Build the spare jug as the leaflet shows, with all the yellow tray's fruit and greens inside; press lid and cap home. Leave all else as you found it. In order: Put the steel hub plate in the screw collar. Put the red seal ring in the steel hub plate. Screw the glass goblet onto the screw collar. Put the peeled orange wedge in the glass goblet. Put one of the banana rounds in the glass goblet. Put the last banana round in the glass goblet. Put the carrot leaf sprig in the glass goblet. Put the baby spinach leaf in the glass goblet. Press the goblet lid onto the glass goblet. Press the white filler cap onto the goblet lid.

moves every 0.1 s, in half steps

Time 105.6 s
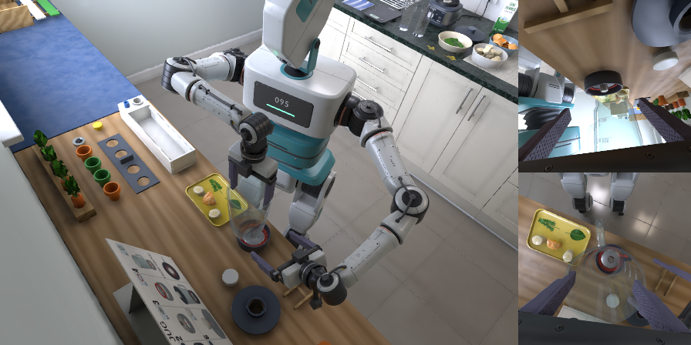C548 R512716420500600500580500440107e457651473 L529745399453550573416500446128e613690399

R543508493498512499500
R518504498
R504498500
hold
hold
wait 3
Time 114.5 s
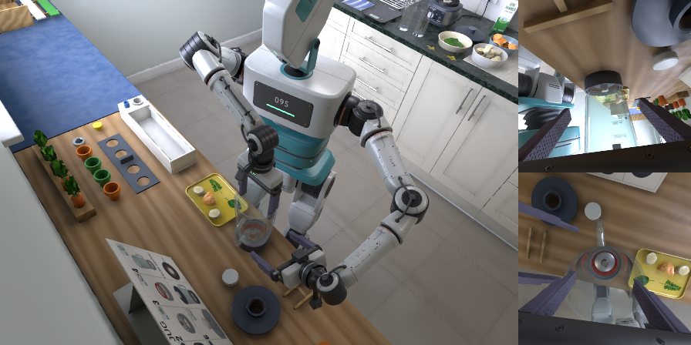C548 R515724420500600500436500577107e472634477 L529745399453550573416500446128e613690399

R500500500500600500500e502498501
R500500500500600500500e502500501 L500500500
R501500498500596500500e501502498
R501500498500578500500
R501500498500556500500
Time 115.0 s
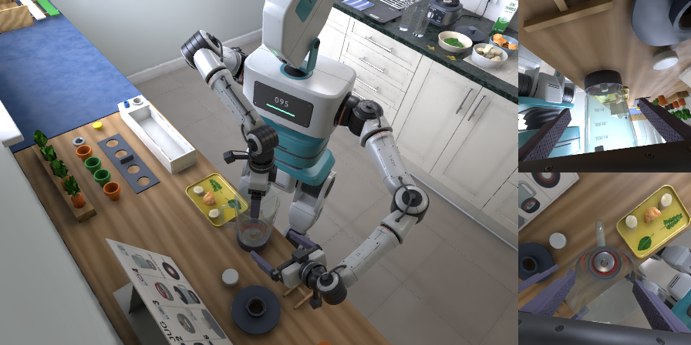C548 R515725420500600500517500599107e473634477 L529745399453550573416500446128e613690399

R501500498500528500500
R500500500500508500500
hold
hold
hold
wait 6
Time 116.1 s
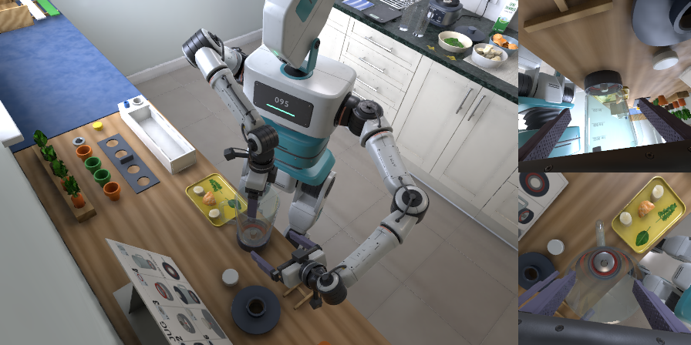C548 R516725420500600500525500597107e474633477 L529745399453550573416500446128e613690399

R501500498500500500485 L491512512
L484528526e494504498
L473544541
L463554552
L461560558
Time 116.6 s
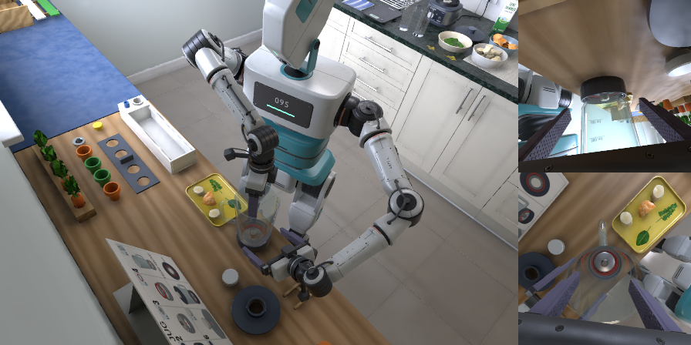C548 R516725419500600500525500597092e474633477 L522755410453550573416500446128e612693399

R499500502500496500500 L463556557
R499500502500478500500 L469546548
R500500500500458500500 L475534537
R500500500500434500500e484514492 L480524531
R500500500500412500500 L484518524
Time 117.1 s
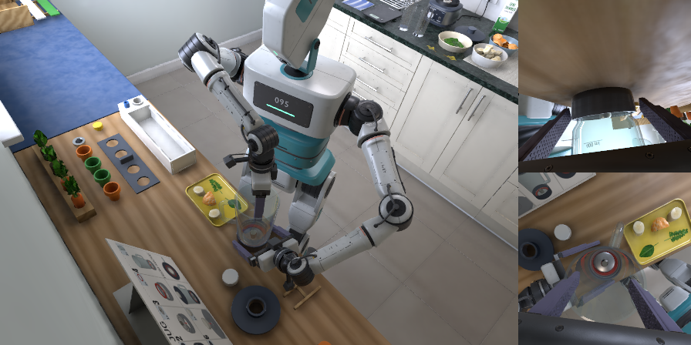C548 R516724420500600500484500599092e471635476 L514766421453550573416500446128e608699399

R500500500500404500500e480522490 L492510514
R500500500500404500500
R500500500500404500500
R500502500500404500500e486522492
R500500500500404500500
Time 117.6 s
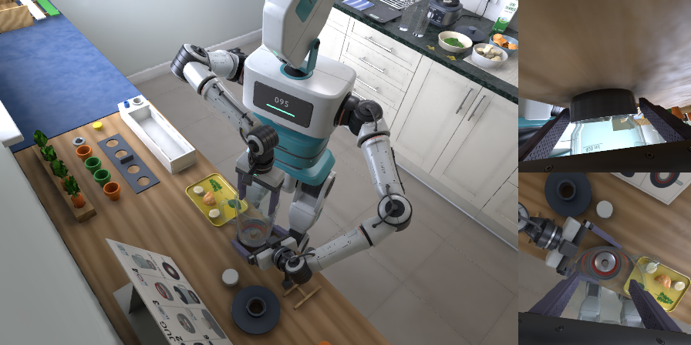C548 R516725420500600500411500547092e466642474 L514767422453550573416500446128e607699399

R500500500499404502500
R498500499499404502500e490520494
R500500500500404500500
R500500500500404500500e490520494
R499500502500404500500
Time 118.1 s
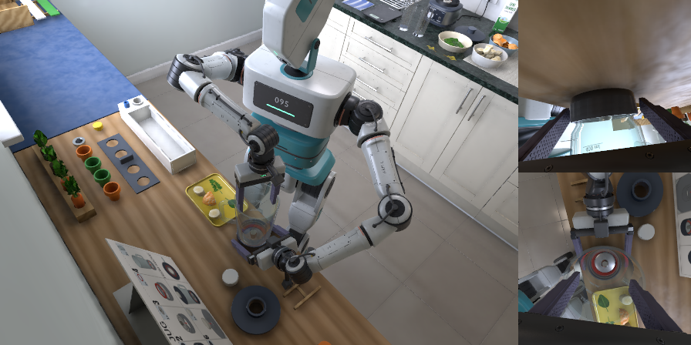C548 R515724420500600500410500457092e462648472 L514766422453550573416500446128e607699399

R502500501500404500500e494518493
R500502500500408500500
R500500500500424500500
R498500499500446500500
R500500500500472500500
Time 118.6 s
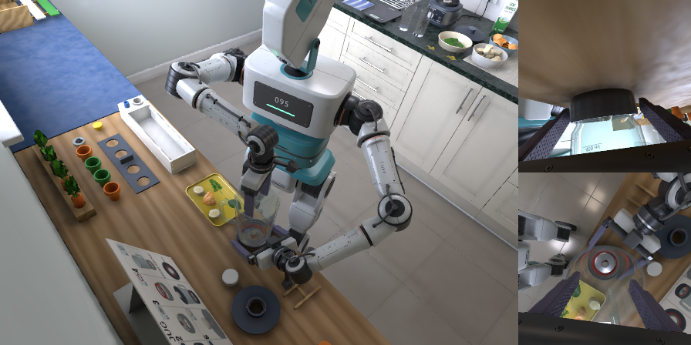C548 R515725420500600500458500409092e460653471 L514767422453550573416500446128e607699399

hold
hold
L500500500500500500467
hold
hold
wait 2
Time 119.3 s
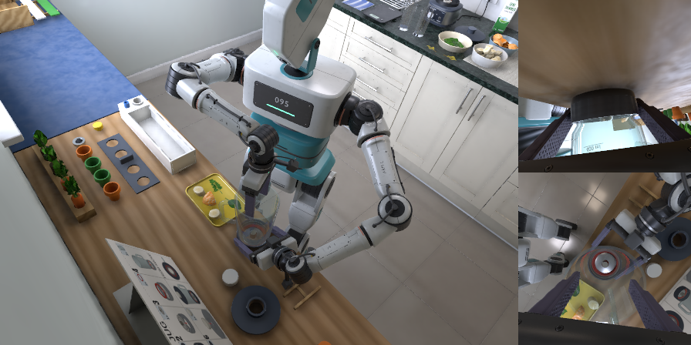C548 R516724420500600500459500409092e460654470 L514767422453550573416500446111e607699399

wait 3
R500500500500500500524
R498498499
R498500499
hold
hold
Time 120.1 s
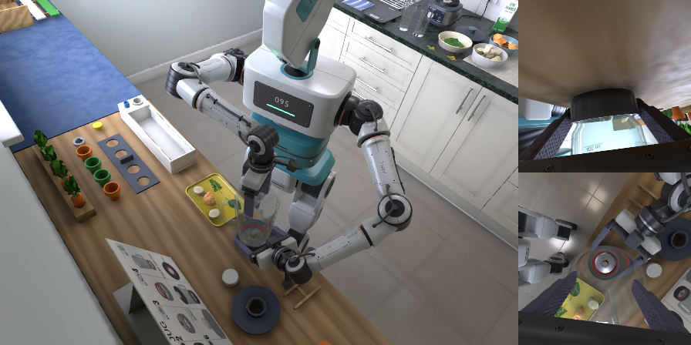C548 R516724420500600500459500409103e460654470 L514767422453550573416500446111e607699399

hold
hold
R500500500500502500500e504492501
R500500500500520500500
R500502500500542500500
R500502500500568500500
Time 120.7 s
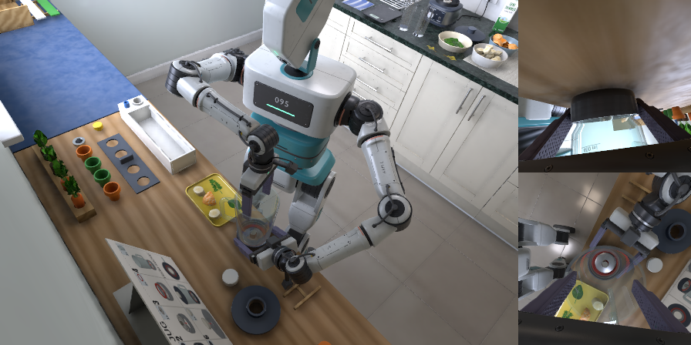C548 R516724420500600500445500417104e460652471 L514767422453550573416500446111e607699399

R500502500500588500500e509480505
R500502500500596500500
R500502500500596500500
R500502500500596500500e513476505
R500502500502596501500
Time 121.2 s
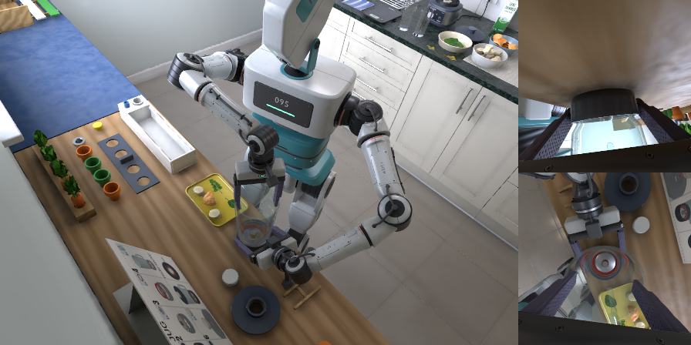C548 R516725420500600500400500491104e463646473 L514767422453550573416500446111e607699399

R500502500502596501500
R500502500500592500500e514476508
R500502500500576500500
R500502500502556501500
R500500500500538500500
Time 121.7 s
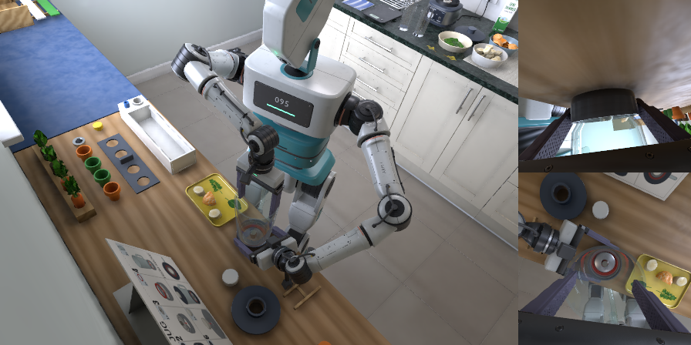C548 R516725420500600500423500564104e466641474 L514767422453550573416500446111e607699399

R500500500500526500500
R498500499502524501500
R500500500500524500500
R500500500500524500500
R500500500502524501500
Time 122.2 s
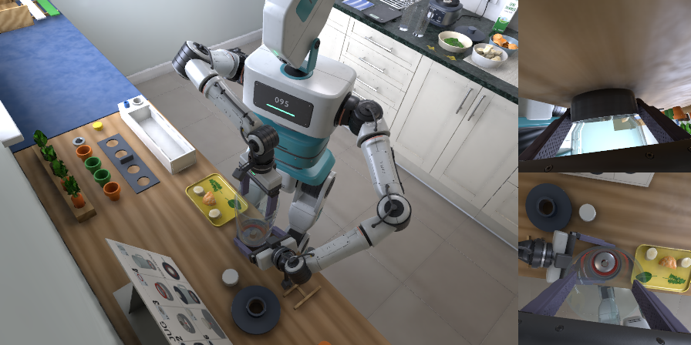C548 R515725420500600500439500579104e467640474 L514767422454550574415500447111e606699399

R500500500500520500500e507492503
R500500500500498500500 L498500499500498500500
hold
R502500501
hold
hold
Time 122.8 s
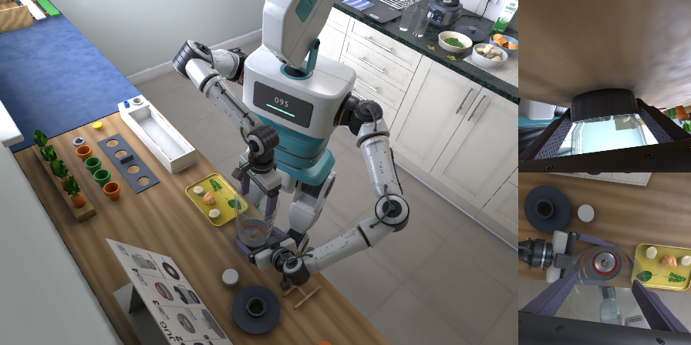C548 R515725420500600500439500580104e467640475 L514767422456550575414500449112e605700399

hold
hold
L502500501
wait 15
R502500501500508500500
R502500501500516500500
hold
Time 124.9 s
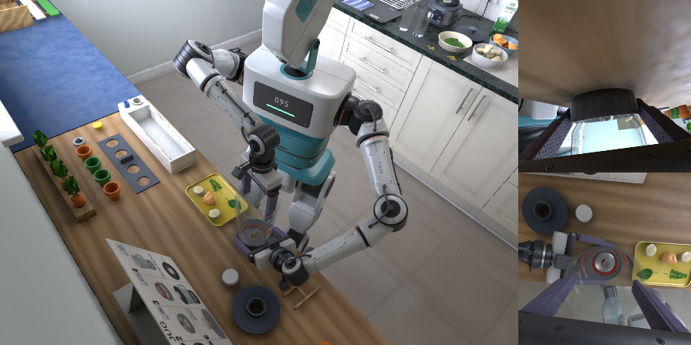C548 R516725420500600500443500582104e468640475 L514767423458550576413500452112e604700399

R499500497500508500490 L499500497500492500516
R499500497500508500490
R499500497500508500490
hold
R498500499500500500490
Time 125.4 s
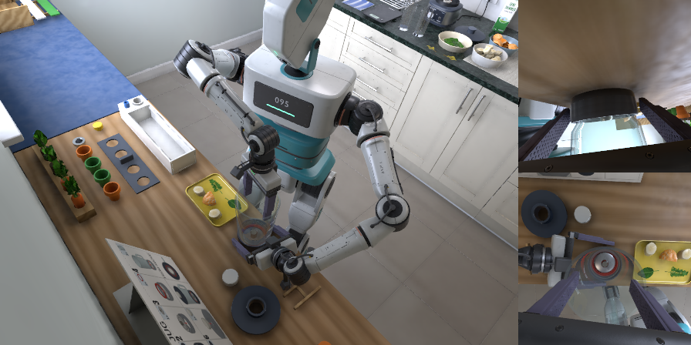C548 R516725420500600500446500584094e468640475 L514767422456550575414500449128e606700399

R499500502500500500485
hold
hold
R500498500 L501500498
R497482501500502500500 L506492490
